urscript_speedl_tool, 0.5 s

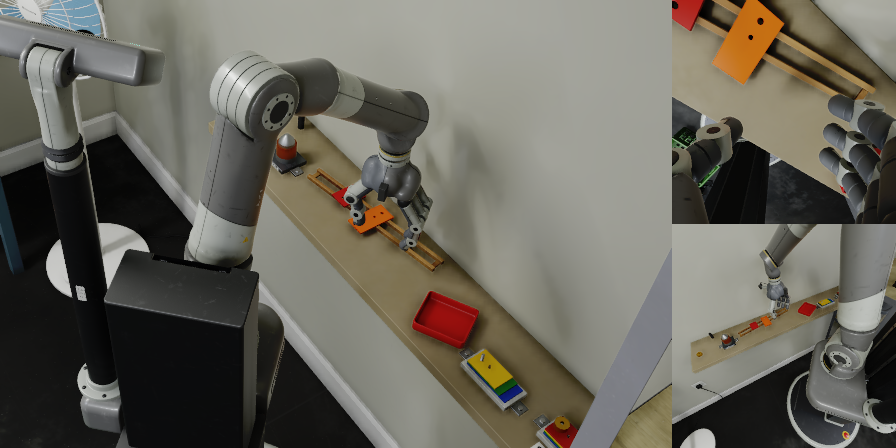R 198 1297 1254, 2 100 -1, 94 -3 -34, 80, tips 0 -53 176, 30 50 178, 0 50 178, -30 50 178. Base. Camera 2268, 6 72 69, 100 -8 0

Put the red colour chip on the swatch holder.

speedl(in_tool([0.144, -0.143, 0.005, 0.02, 0.02, -1.26]), a=5)
rq_move(120)
set_thumb([0.000, 0.000, 0.000])
set_index([0.000, 0.000, 0.000])
set_middle([0.000, 0.000, 0.000])
set_ring([0.000, 0.000, 0.000])
set_base([0.000, 0.000, 0.000])
